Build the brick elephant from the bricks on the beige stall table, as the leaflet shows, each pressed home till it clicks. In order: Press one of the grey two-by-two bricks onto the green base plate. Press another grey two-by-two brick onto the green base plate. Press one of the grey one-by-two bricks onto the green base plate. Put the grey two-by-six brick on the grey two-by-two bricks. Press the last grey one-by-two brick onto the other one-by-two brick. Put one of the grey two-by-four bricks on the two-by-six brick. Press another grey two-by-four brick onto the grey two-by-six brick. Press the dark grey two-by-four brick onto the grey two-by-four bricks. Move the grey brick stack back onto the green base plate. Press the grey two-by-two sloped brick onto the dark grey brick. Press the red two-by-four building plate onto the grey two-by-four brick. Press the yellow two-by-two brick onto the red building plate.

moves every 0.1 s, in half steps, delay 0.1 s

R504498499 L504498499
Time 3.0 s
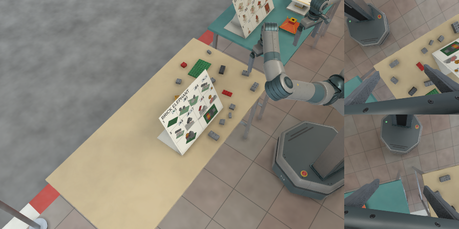C557 R684847599500600500412500453128e757792640 L610844550500600500412500453128e608784465

L493500505
L477506517502500502500
L446514537505500503500
L411524558509500504500
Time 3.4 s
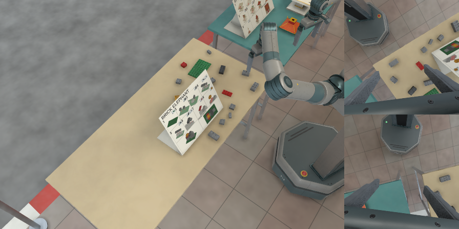C557 R684847599500600500412500453128e757792640 L608845551500600501412500453128e608784466

L384532575511500506500
L369536584514500508500
L364538587514500510500
L360536590514500510500
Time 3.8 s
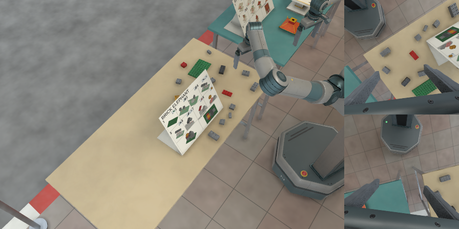C557 R684847599500600500412500453128e757792640 L589850563498600506412501453128e604786473

L360536590514500510500
L362536589514500510500
L371534584512500510500
L386530573512500510500
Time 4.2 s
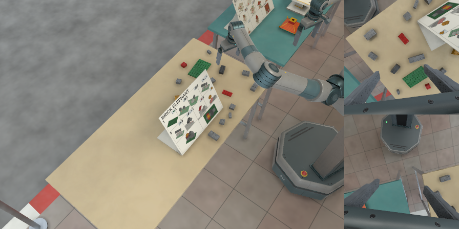C557 R684847599500600500412500453128e757792640 L566857578494599513412501453128e599789487

L411522558510500508500
L438514540
L464506523
L486500511505500503500
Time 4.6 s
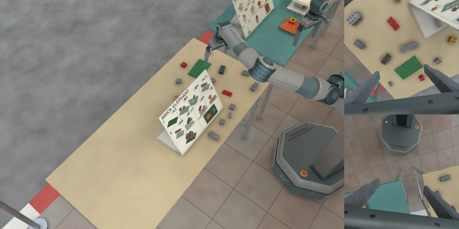C557 R684847599500600500412500453128e757792640 L552861587491598517412500453128e596792498

hold
L502498500502500502500
hold
hold
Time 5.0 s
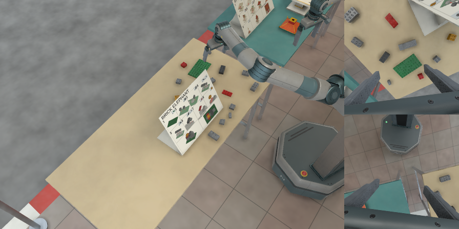C557 R684847599500600500412500453128e757792640 L550861588490598519412500453128e596793499

hold
hold
L506494499
L506492499
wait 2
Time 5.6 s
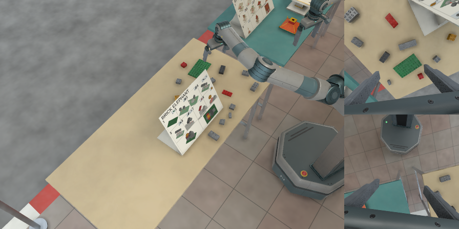C557 R684847599500600500412500453128e757792640 L550861588490598519412500453128e596793499

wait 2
R502496500 L504496499
R502490500e496494501 L504488499e499494506
R502480498e496484501 L504478499e499484506
R504466497e496470501 L504464499e497470507
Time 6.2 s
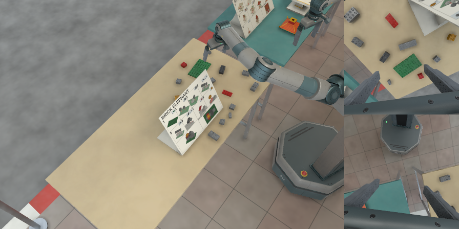C557 R684846599500600500412500453128e757792640 L551860588490598519412500453128e596792499

R504454497e496458501 L504452497e497458507
R504442499e498448500 L504440497e500448508
R504432499e498442498 L504430497e502442510
R504432499e498444498 L502430500e502442510
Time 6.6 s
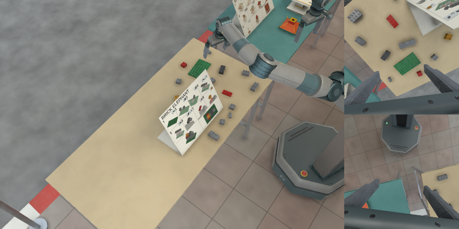C557 R684838599500600500412500453128e757785640 L551853588490598519412500453128e596786499

R504436499e498446498 L502434500e500446508
R504442499e496448501 L504440499e500448508
R502446500e496450501 L504446499e497450507
R502446500e496448501 L504446497e499448506
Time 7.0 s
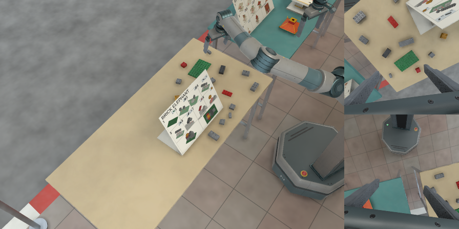C557 R684828599500600500412500453128e757775639 L550842588490598519412500453128e597776500

R504444499e496448501 L504444497e500448508
R504444497e496450501 L504444497e500448508
R504446497e496450501 L504444499e500450508
R504446499e496450501 L504444499e498450509
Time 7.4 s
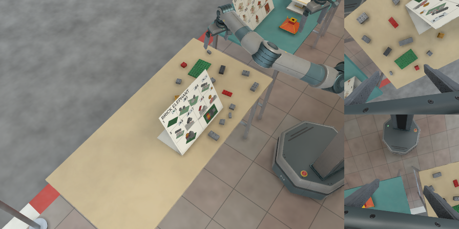C557 R684819599500600500412500453128e757766639 L550833588490598519412500453128e597767499

R504448499e496450501 L504446499e498450509
R504446499e496450501 L504444499e498448509
R504444499e496450501 L504444499e500448508
R504444499e496450501 L504442499e500448508
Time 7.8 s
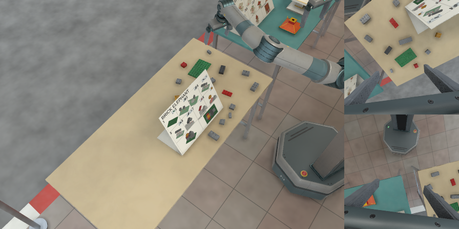C557 R684811599500600500412500453128e757757640 L551825588490598519412500453128e597759499

R504446499e496450501 L504444497e498450509
R504446499e496450501 L504444497e498450509
R502444498e496450501 L504444497e498450509
R502444498e496450501 L504444499e500448508
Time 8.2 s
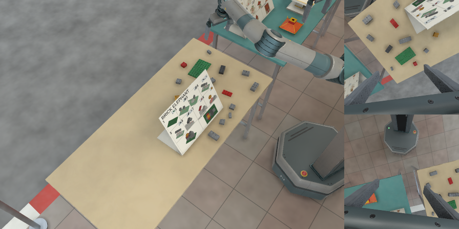C557 R684802599500600500412500453128e757749640 L551816588490598519412500453128e597750499

R504446497e496450501 L504444499e500448508
R504450499e496452503 L504448499e498450509
R504460499e497456505 L504458499e495454507
R504472499e496468503 L504470499e495468507
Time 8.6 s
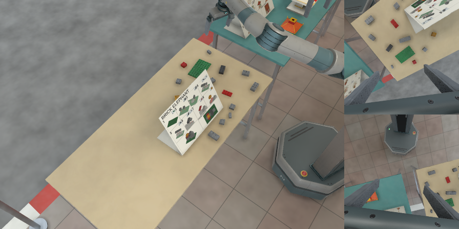C557 R684793599500600500412500453128e757740640 L551807588490598519412500453128e597741499

R504484499
L502492498
hold
hold
